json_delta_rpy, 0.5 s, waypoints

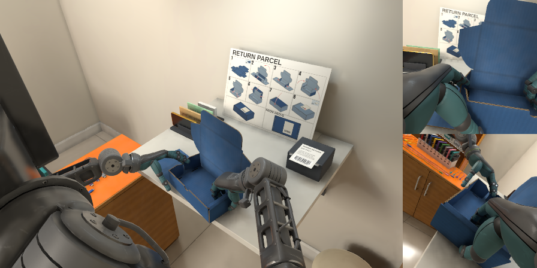R 478 -76 844, 1 11 -99, 3 99 11, 37, tips 17 26 124, 20 79 126, 4 77 125, -13 77 122. L 467 122 857, 29 -66 -69, -96 -18 -22, 96, tips 15 13 123, 22 -106 124, 3 -112 124, -12 -107 121. Base. Camera 30 -448 1525, 58 57 -58, 66 -74 -8

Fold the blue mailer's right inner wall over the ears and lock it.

{"right": {"position": {"x": -0.2, "y": -0.9, "z": -0.2}, "rotation": {"roll": 1.1, "pitch": 0.0, "yaw": 0.5}, "grip": 0.21, "thumb": {"thumb_x": -3.0, "thumb_y": 27.4, "thumb_z": -10.1}, "index": {"index_x": -0.1, "index_y": -20.9, "index_z": -5.0}, "middle": {"middle_x": 1.0, "middle_y": -9.9, "middle_z": -2.9}, "ring": {"ring_x": 0.2, "ring_y": -3.1, "ring_z": -0.2}}, "left": {"position": {"x": 0.5, "y": -0.9, "z": -1.0}, "rotation": {"roll": -0.2, "pitch": 0.2, "yaw": 0.0}, "thumb": {"thumb_x": 0.0, "thumb_y": 0.2, "thumb_z": 0.0}, "index": {"index_x": -3.9, "index_y": -7.8, "index_z": -3.9}, "middle": {"middle_x": 3.2, "middle_y": 11.5, "middle_z": 2.0}, "ring": {"ring_x": 0.1, "ring_y": -0.2, "ring_z": -0.1}}}
